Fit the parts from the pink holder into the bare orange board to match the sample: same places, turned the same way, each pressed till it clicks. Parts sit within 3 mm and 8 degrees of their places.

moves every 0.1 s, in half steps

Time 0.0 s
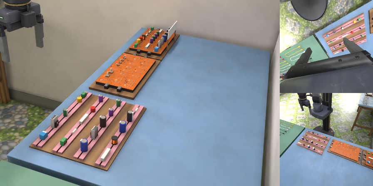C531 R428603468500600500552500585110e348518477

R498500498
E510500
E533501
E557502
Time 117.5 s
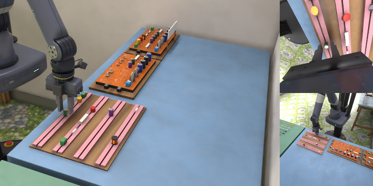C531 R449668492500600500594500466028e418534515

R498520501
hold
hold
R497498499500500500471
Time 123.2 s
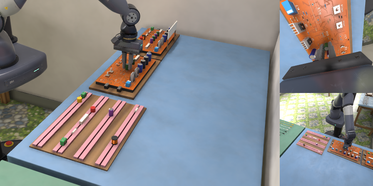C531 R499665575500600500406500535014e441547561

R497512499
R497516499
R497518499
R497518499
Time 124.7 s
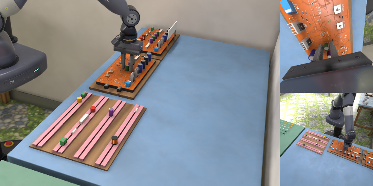C531 R499666575500600500406500534028e441548561

hold
hold
hold
R497480499
R498462495
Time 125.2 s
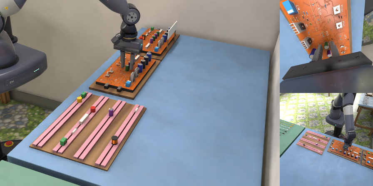C531 R499664575500600500406500534028e441547561

R496448476
R492446453
R486462425
R482482403
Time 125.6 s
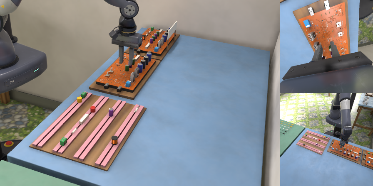C531 R497654562500600500406500534028e435540555

R483494394
R485498395
R483500394
R483498394
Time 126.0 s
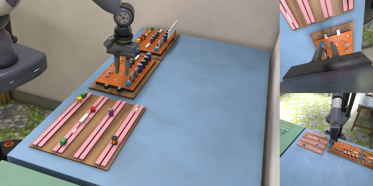C531 R494654538500600500406500534028e433538544

R481498395
R483498394
R482498392
R483500394
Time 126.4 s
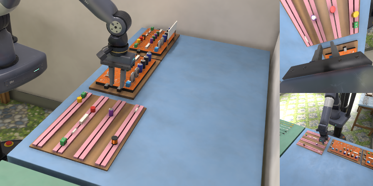C531 R491654515500600500406500534028e431538532

R483502400
R485506408
R488516429
R490526454
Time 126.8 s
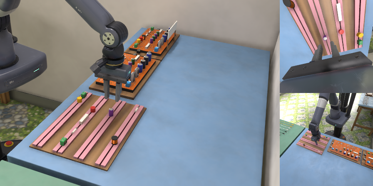C531 R488657497500600500406500534028e431540522

R496522476
R497514493
R497506499
hold
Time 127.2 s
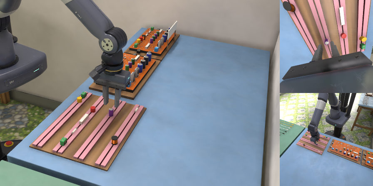C531 R488660495500600500406500534028e432543520

hold
hold
R498510501
R496524502
R496536500
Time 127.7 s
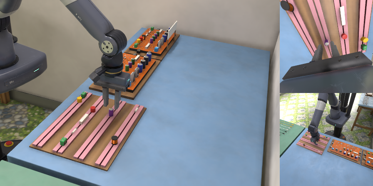C531 R488662495500600500406500534028e434544519

R497538499
R497530499
R498516501
R498508501
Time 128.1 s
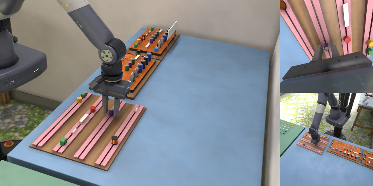C531 R488669495500600500406500534028e437547518

hold
hold
R498496501500500500471
hold
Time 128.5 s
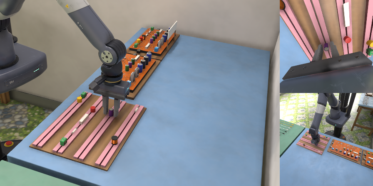C531 R488669495500600500406500534022e437548518

hold
hold
hold
hold
R497480499
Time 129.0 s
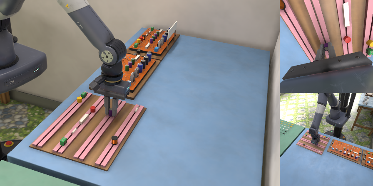C531 R488669495500600500406500534014e437548518

R497458499
R500434504
R500422515
R505434546
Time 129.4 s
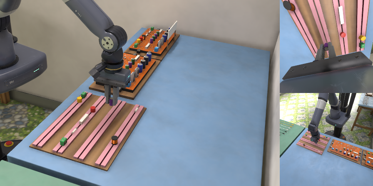C531 R488656497500600500406500534014e431541521

R509456577
R511480598
R509492608
R512498609
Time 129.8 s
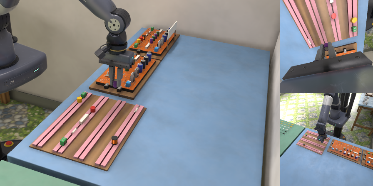C531 R490651517500600499406500534014e429536532

R513500611
R513500611
R511498611
R513498611
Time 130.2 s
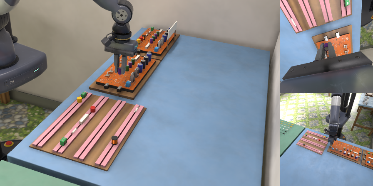C531 R493651541500600499406500534014e431536544

R512500609
R510514599
R507530584
R506542552
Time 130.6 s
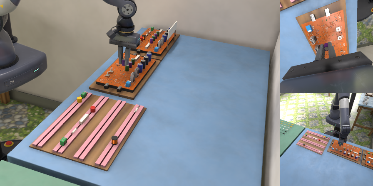C531 R496654563500600499406500534014e434539555

R501546522
R500534504
R498520501
hold
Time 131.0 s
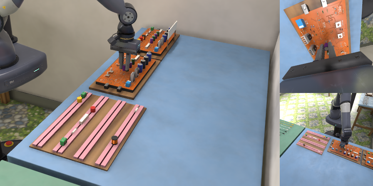C531 R496662566500600500406500534014e438543557

hold
hold
R499504498
R499508498
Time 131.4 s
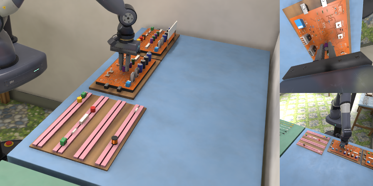C531 R496663566500600500406500534014e439544557

R497508499
R497508499
R497508499
R497506499
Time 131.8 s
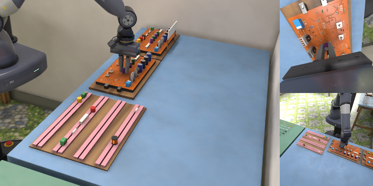C531 R496665566500600500406500534014e440545557

R497508499
R497512499
R497516499
R497518499
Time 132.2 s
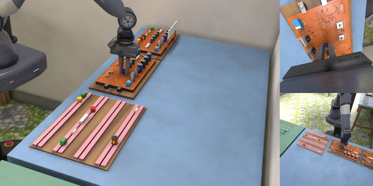C531 R496666566500600500406500534014e440545557

R497518499
hold
R497514499
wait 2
R497508499
R497502499
R497498499
